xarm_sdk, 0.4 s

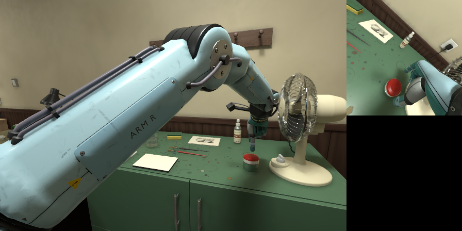R 990 -377 115, 0 0 -100, 100 0 0, 54, tips 15 0 125, 15 95 126, 6 43 74, -10 40 66, -21 39 59. Camera 228 -318 403, 91 34 -22, 35 -94 -4
arm.set_servo_cartesian([990.2, -376.6, 115.4, -179.9, -0.2, 90.2])
arm.set_gripper_position(482)
arm.move_thumb(14.8, -0.5, 124.7)
arm.move_index(14.6, 94.6, 125.8)
arm.move_middle(6.3, 43.3, 74.0)
arm.move_ring(-9.8, 40.3, 66.1)
arm.move_little(-21.2, 39.0, 59.4)

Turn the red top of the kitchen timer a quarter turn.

arm.set_servo_cartesian([990.0, -376.9, 105.6, -180.1, -0.2, 90.2])
arm.set_gripper_position(483)
arm.move_thumb(14.8, -0.4, 124.8)
arm.move_index(14.6, 95.3, 125.6)
arm.move_middle(6.3, 43.9, 73.7)
arm.move_ring(-9.9, 40.2, 65.2)
arm.move_little(-21.0, 38.9, 59.5)
